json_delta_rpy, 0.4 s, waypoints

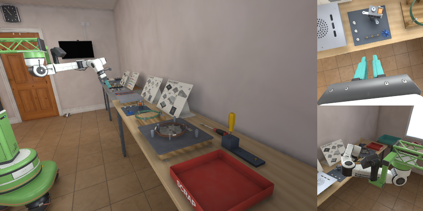R 877 -148 254, 36 -10 -93, -2 -99 10, 18. Base. Camera 769 -1653 479, 35 89 -29, 92 -38 -5

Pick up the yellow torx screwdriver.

{"arm": {"position": {"x": 0.1, "y": 0.0, "z": 0.0}, "rotation": {"roll": -0.1, "pitch": 0.0, "yaw": 0.0}}, "base": {"forward": 5.9, "left": -12.7, "turn_left": 0.0}}
